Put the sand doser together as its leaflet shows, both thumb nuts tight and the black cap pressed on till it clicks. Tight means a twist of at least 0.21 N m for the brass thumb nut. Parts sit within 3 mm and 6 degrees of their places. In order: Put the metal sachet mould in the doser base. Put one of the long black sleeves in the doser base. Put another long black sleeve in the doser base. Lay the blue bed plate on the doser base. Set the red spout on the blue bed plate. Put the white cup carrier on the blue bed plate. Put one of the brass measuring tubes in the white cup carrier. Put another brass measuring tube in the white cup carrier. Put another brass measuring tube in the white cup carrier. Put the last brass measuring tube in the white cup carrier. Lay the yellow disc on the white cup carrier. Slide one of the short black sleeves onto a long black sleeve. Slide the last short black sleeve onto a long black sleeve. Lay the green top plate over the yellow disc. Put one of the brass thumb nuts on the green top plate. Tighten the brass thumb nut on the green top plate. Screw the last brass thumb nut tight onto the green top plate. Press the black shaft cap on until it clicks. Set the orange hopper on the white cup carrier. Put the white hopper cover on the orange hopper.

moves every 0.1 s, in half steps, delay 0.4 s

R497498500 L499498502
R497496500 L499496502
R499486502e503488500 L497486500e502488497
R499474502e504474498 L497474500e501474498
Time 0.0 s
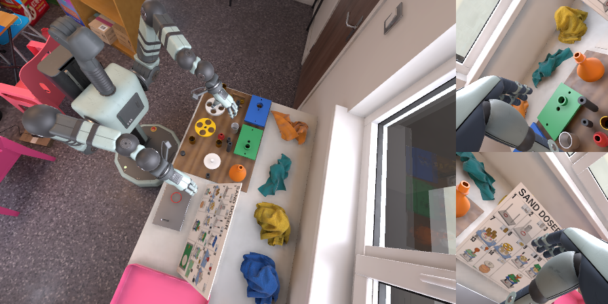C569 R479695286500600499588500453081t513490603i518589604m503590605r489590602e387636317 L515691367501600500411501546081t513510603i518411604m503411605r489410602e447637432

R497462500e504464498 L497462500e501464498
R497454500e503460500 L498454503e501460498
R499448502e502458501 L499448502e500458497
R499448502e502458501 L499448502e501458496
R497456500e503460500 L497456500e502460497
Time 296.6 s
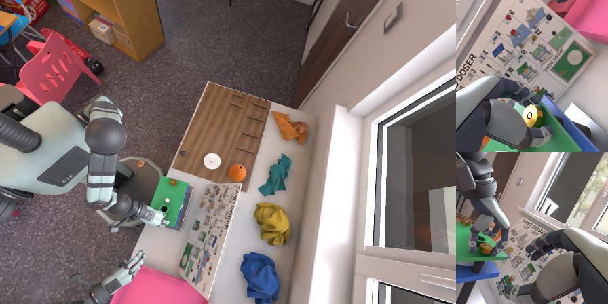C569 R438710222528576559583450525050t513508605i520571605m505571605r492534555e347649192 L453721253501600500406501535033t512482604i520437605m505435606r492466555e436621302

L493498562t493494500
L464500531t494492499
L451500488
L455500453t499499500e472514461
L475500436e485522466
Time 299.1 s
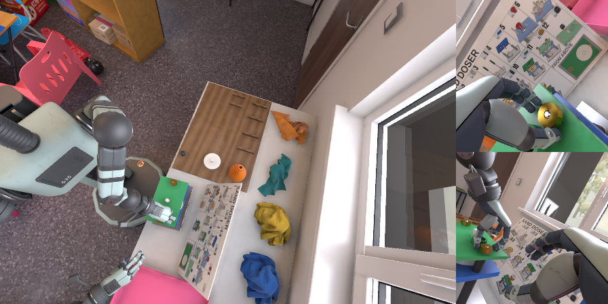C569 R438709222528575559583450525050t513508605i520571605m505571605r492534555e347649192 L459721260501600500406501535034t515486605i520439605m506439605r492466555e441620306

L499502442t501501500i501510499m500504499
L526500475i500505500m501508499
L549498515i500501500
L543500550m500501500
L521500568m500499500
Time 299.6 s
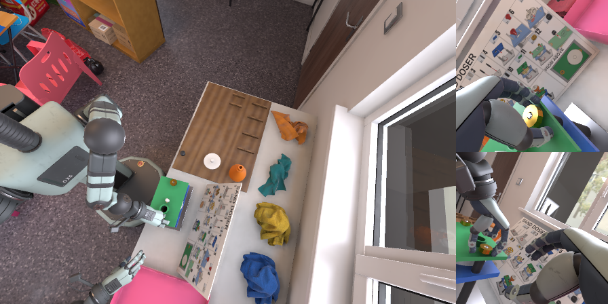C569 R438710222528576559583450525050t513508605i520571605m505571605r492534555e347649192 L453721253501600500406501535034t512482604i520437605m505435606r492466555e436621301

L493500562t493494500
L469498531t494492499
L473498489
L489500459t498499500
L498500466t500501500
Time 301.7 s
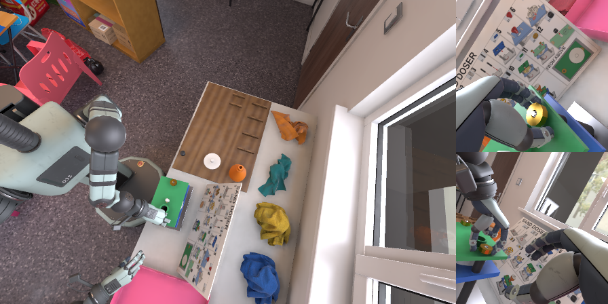C569 R438710222528576559583450525050t513508605i520571605m505571605r492534555e347649192 L453721256502600500406502535034t513483604i520437605m505434606r492466555e437620303

L540500550m499500500e539496535
L520498570m500498501
L493500562t493494500
L464498531t493491499
L451498488t497496500
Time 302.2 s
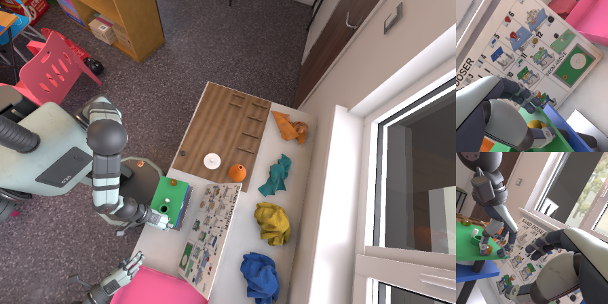C569 R438709222528575559583450525050t513508605i520571605m505571605r492534555e347649192 L458721252501600499406501535034t518486605i520439605m505440605r492466555e438622302

L455500453t499499500
L475502436m500504499
L499502442t501501500i501510499
L526500475m501508498
L549500515i500501500
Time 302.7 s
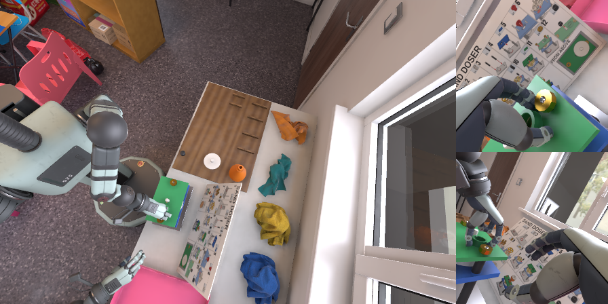C569 R438709223528576559583450525050t513508605i520571605m505571605r492534555e347649192 L454721260502600500406502534034t512481604i518432606m506437606r492466555e438619305

L543500550i500499500m500501500
L520500570m500499501
L493500562t493495500
L466498532t493494499i500501500m500501500
L451498488t498490498i500507499m499507498r500500498
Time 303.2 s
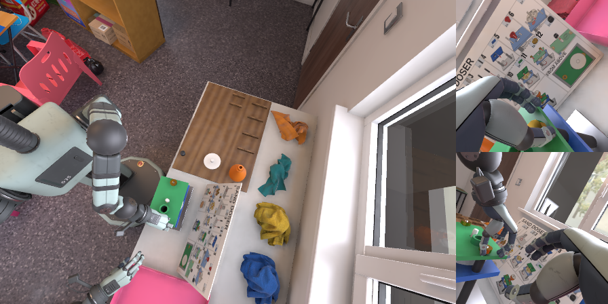C569 R438709222528575559583450525050t513508605i520571605m505571605r492534555e347649192 L458721252501600499406501535033t518485605i520440605m506440605r492466555e438622302

L455500453t499489498i500508499m499510498
L474500435t499501500i501501500m500503499r500500501
L494502435m500497500
L518500463i501504499
L544500511t500503501i501500500e537506521
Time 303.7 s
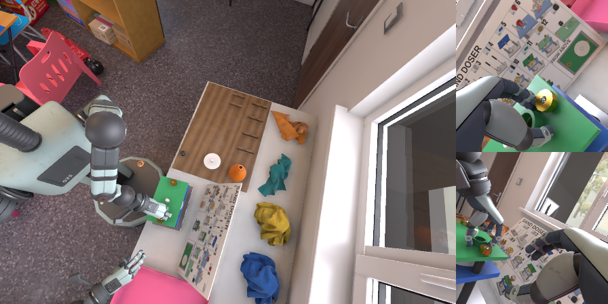C569 R439709223528576559583450525050t513508605i520571605m505571605r492534555e347649192 L454721261503600500406502534029t513479604i518436606m505439606r492466554e437619305

L540498550i500499500e541496536
L521498571
L495500564t493496500
L467498533t490492499
L451500488t496496499
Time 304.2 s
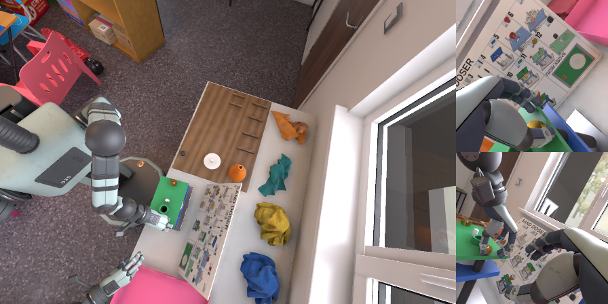C569 R437710221528575560583449525050t513508605i520571605m505571605r492534555e347649192 L458721252501600499406501535033t517485605i520440605m505439605r492466556e438622302

L455500453
L475500436t501500500i501502500m500505499
L500500440t501501500i502510499
L525500471i501507499
L548500513i500502500m501503500
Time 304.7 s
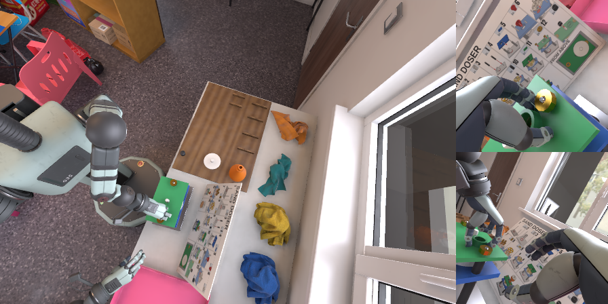C569 R439709223528576559583450525050t513508605i520571605m505571605r492534555e347649192 L454721260502600500406502534034t511481604i518434606m505436606r492466556e437619304

L541498549i500499500m501500500
L523498570m500499500
L495500564t493496500i500499500
L471498535t490491499
L473498489
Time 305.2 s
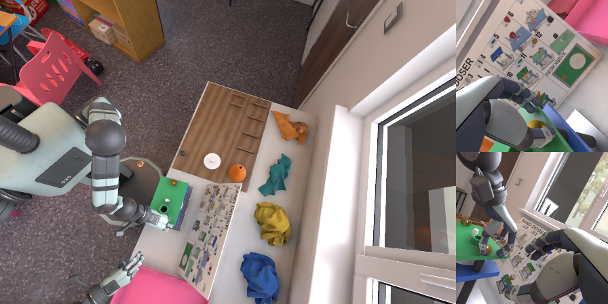C569 R438710222528575559583449525050t513508605i520571605m505571605r492534555e347649192 L458721252501600499406501535033t518486605i520440605m505440605r492466556e437622302

L490500460500496500500t498499500m500501500
L500500467500480500500t501501500
L500500490500464500500
L499498502500456500500
L499498504500458500500
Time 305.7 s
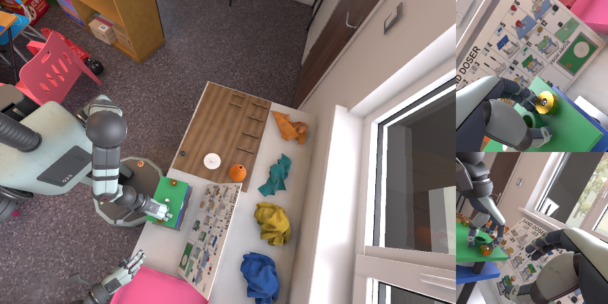C569 R438709223528576559583450525050t513508605i520571605m505571605r492534555e347649192 L456721260501600500406501534031t511481604i520438605m505438605r492466556e437619305

L499500504500474500500
hold
hold
hold
hold
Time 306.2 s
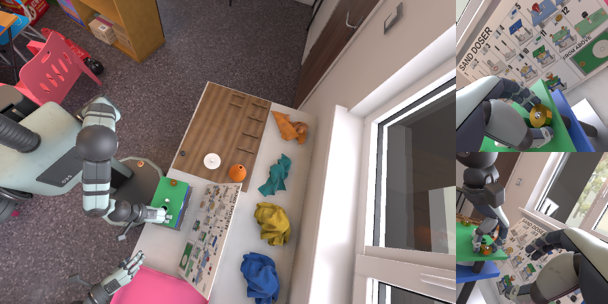C569 R438709222528575559583450525050t513508605i520571605m505571605r492534555e347649192 L455721256501600500400501502031t512482604i520439605m505439605r492466556e432623298

hold
hold
L499500504
Lt501500501
hold
hold
L500500500
L500500497
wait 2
Lt501500499
hold
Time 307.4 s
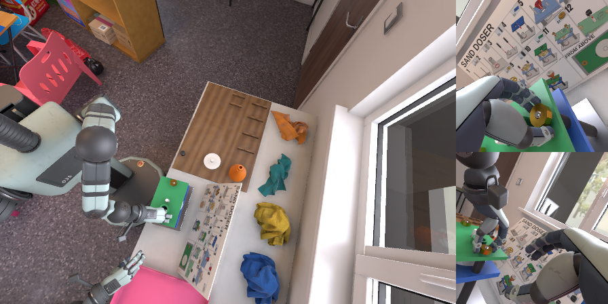C569 R438709222528575559583450525050t513508605i520571605m505571605r492534555e347649192 L456721256501600500400501501031t512482605i520439605m505439605r492466556e432623297

Lt500496499i500501500m500501500
Li500505500m500505500
Lt500496500
Lt500502500i500505500m500505500
Lt500496499i499502499m500502499
Lt501483496i499507498m500507497r500500498
Lt503472490i498512496m499512495
Lt504470488i498515495m499514494r500500497
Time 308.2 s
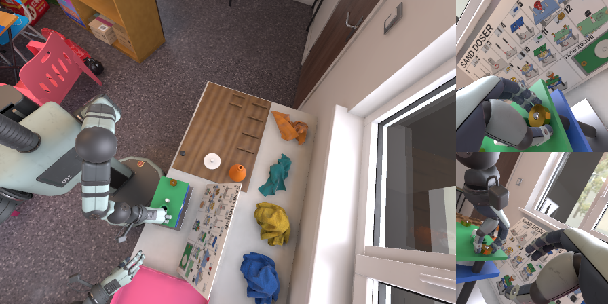C569 R438709222528575559583450525050t513508605i520571605m505571605r492534555e347649192 L455721256501600500400501501026t513480604i520441605m505442605r492466556e432623297

Lt504470488i498516495m499515494
Lt504471488m500515494r500500498
L502498504500506500500r500500498
L502498504500540500500r500500498
L502498504500578500500e545480549
L502498501499596502500r500500498
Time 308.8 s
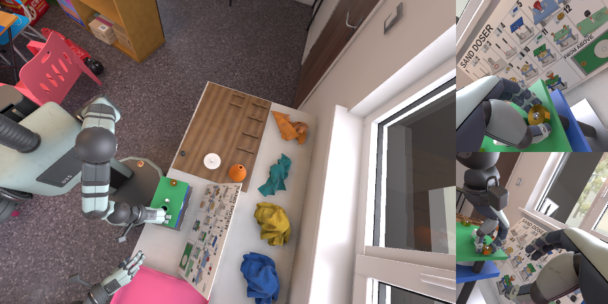C569 R438709222528575559583450525050t513508605i520571605m505571605r492534555e347649192 L455722256501600500400501501022t512477604i520443605m504443605r492466553e432623297

L502498501499600502500t498470487m500512495r500500498
L500498500498600499500e566492582
L498498499498594499500t493471488m501510496r500499498e536488565
L498496499498560499500t490471488i499516495m501509496
Le506500512
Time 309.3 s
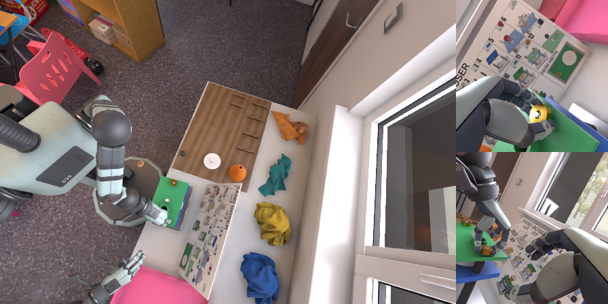C569 R438709223528576559583450525050t513508605i520571605m505571605r492534555e347649192 L456722256500600500417500556020t520477604i519443605m504447604r492466550e440620306

Lt487471488r500499499
L496496499500502500500
Lt492475490i499513496m501507496
Lt495491498i500505499m500503499
Lt501500500i500499500m500501500r500501501
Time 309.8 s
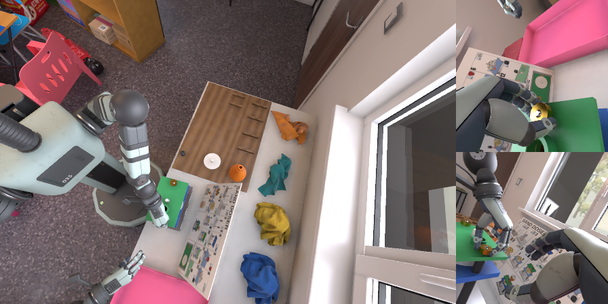C569 R438709222528576559583450525050t513508605i520571605m505571605r492534555e347649192 L456722256501600499458501591019t522477604i520443605m504447604r492465548e449617320

Lt500501500m500499500
Li500499500
Lt499500500i500499500m500499500
Lt499502500i500497500m500498500
Lt497506500i500495500m500493500r500500502
Lt493506500i500496500m501492500r500501504
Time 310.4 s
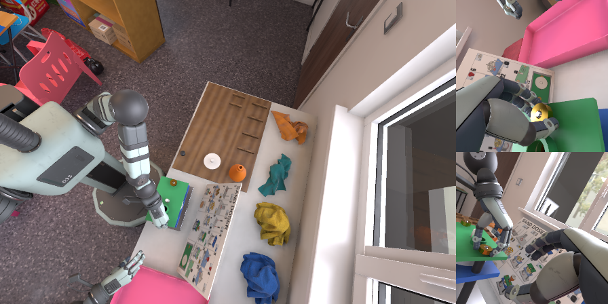C569 R438709222528576559583450525050t513508605i520571605m505571605r492534555e347649192 L456721256501600499458501591023t523479604i520441605m504446605r492465548e449617320

Lt492503500i500499500r500501505
L500500503500496500500m501498500r500500505
L500500503500470500500t496499500m501500500
L498500503500440500500r500500502
L496500502500426500500
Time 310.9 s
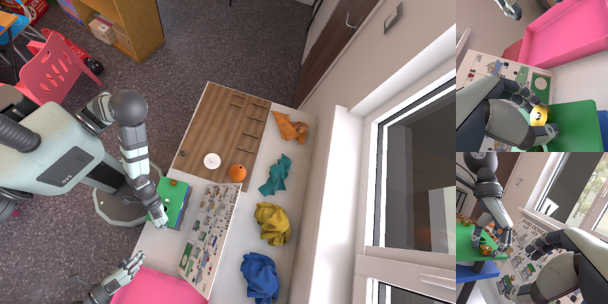C569 R438709222528575559583450525050t513508605i520571605m505571605r492534555e347649192 L455721256501600499459501591035t518484604i520436605m504438605r492466551e449617320

L494498501500424500500r500500501
L499498502500422500500
L500500503500426500500e472524451
L499500504500452500500
hold
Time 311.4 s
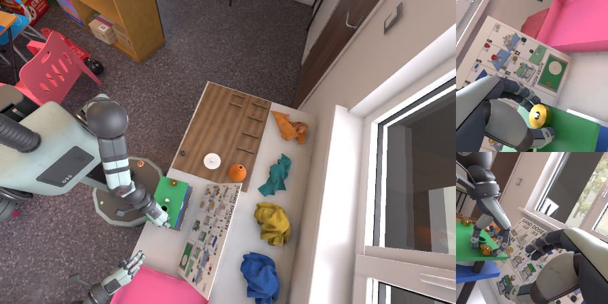C569 R438709222528575559583450525050t513508605i520571605m505571605r492534555e347649192 L455722256501600500423501564034t513484604i520437605m505437605r492466555e439616310

hold
L499498502498500499500
L499498502
hold
L500500503t500499500i500501500m500501500
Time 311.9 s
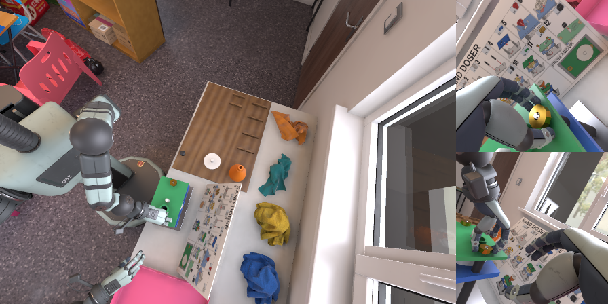C569 R438710222528575559583450525050t513508605i520571605m505571605r492534555e347649192 L456721256501600500403501526034t513484604i520437605m505437605r492466555e431619300

Lt500496500i500505500m500505500
Lt500495500
Li500505500m500505500
Lt500496500i500505500m500505500
Lt500501500i500503500m501500500
Lt500490497i499505498m500504498r500500499
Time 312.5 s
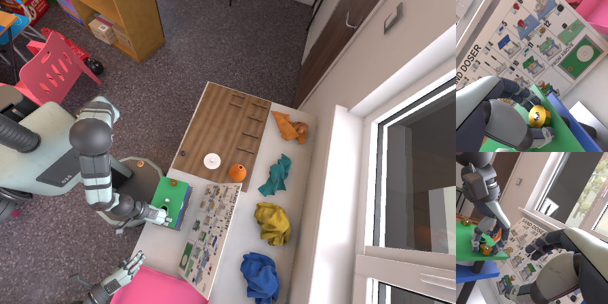C569 R438709222528575559583450525050t513508605i520571605m505571605r492534555e347649192 L456721256501600500403501526032t513483604i520439605m505439605r492466555e430619300

Lt502477493i498510497m499510496r500500497
Lt503468487i498515495m499515494
Lt503470488
Lt503470488i498516495m500515494r500500498
Lr500500498
L500498503500506500500r500500498
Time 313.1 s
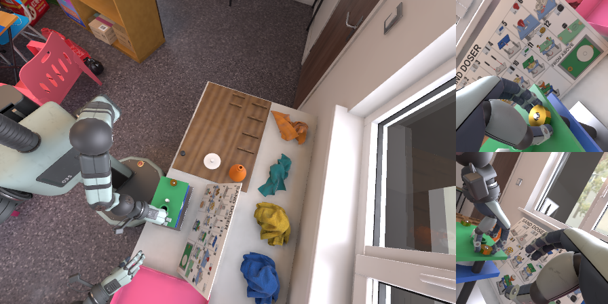C569 R438710222528575559583450525050t513508605i520571605m505571605r492534555e347649192 L456722256501600500403501526023t513479604i520443605m505443605r492466554e430619300

L500498503500540500500e534494528
L500498503502582501500t503469487r500500498
L500500503500600500500e563484573
L500500503500600500500t497470487m500513495r500499498e539484562
L497498500500568500500t492470487i499517494m500511495r500499498e519490534
L496498499498528499500
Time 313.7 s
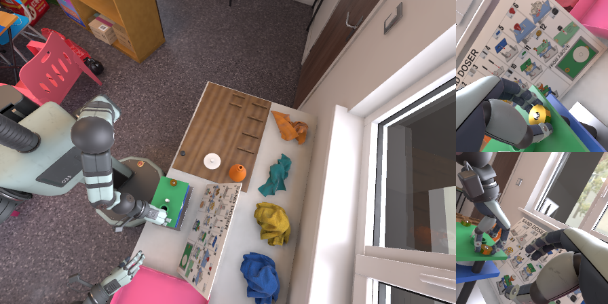C569 R438710222528575559583450525050t513508605i520571605m505571605r492534555e347649192 L456721256501600500407501537021t515478604i520444605m505444605r492466551e433618303

Lt484472488i499518494m500508496r500499499
hold
Lt483471487i498516494
hold
Lt483471487m501510496
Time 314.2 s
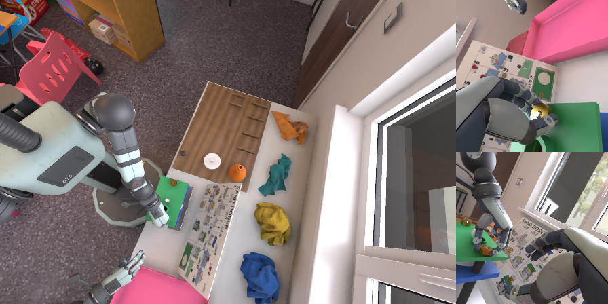C569 R438709222528576559583450525050t513508605i520571605m505571605r492534555e347649192 L456722256502600500451501587017t526476603i520444605m505448604r492465548e442615315

Lt482471487i497515495
Lt489474489i497512496m501509496
Lt493490497i499505498m500504498
Lt501500500i501500500m500501500
Lt500501500i501500500m500500499
Li501500500m500499500
L498498503t498500500i500499500m500499500
Lt498502500i500498500m500498500
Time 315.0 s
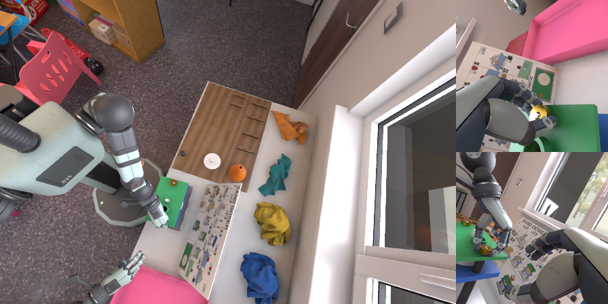C569 R438709222528575559583450525050t513508605i520571605m505571605r492534555e347649192 L456722256502600500450501587019t524476604i520444605m504446604r492464547e442615315

Lt495507500i500494500m500493500r500501502
Lt492508500i499494500m501491500r500501504
Lt490505501i499497500r500502505
L499498502500498500500t493501501m501498501r500501505
L499500502500472500500t495499500r500501504
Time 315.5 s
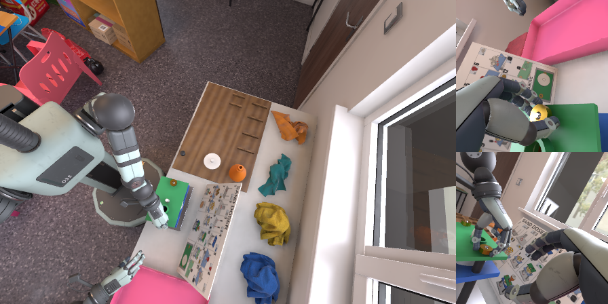C569 R438709222528575559583450525050t513508605i520571605m505571605r492534555e347649192 L456721256502600500451501587024t525479604i521441605m504444604r492464547e442615315

L499500502499436502500r500500503
L496498502499418502500
L496500502500416500500e461522445
L499500502500414500500e491534453
L500500503500416500500e502542454
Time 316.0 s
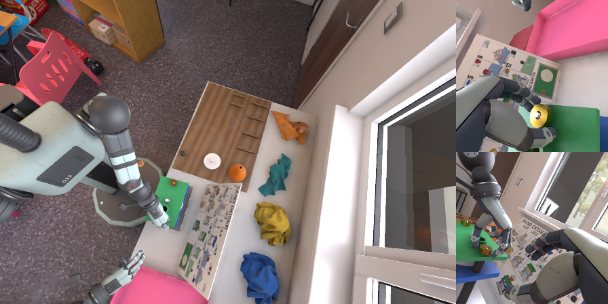C569 R438709222528576559583450525050t513508605i520571605m505571605r492534555e347649192 L456722256501600500438501579035t514485604i520437605m505437605r492466554e440614313

L499500504498444499500e506532469
L498500503498478499500
hold
L499498504500500500500
hold
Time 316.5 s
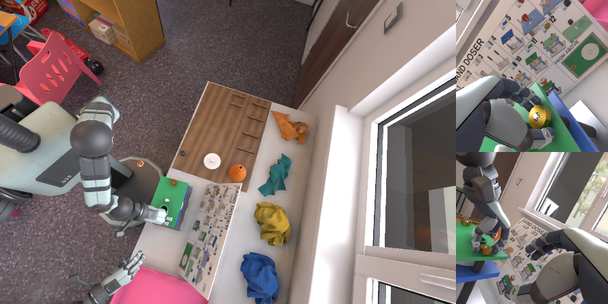C569 R438710222528575559583450525050t513508605i520571605m505571605r492534555e347649192 L455721256501600500401501513034t513484604i520437605m505437605r492466555e431620299

hold
Li499501500m500501500
Lt499496500i499504500m500505500
Li500505500
Li500505500m500505500
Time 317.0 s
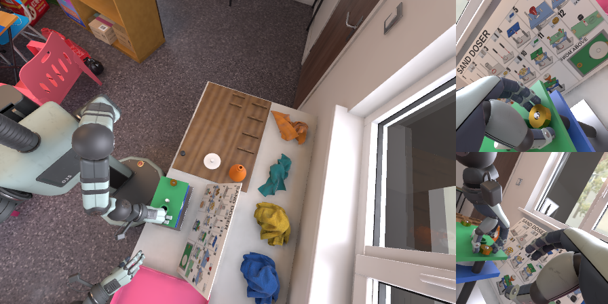C569 R438709222528575559583450525050t513508605i520571605m505571605r492534555e347649192 L455721256501600499400501508034t513484604i520437605m505437605r492466555e431621298

Lt500496500i500505500m500505500
Li499500500m500505500
Lt501492498i499504499m500504498
Lt502480494i499510497m500509496r500500498
Lt503470488i499516495m500514493
Lr500500497
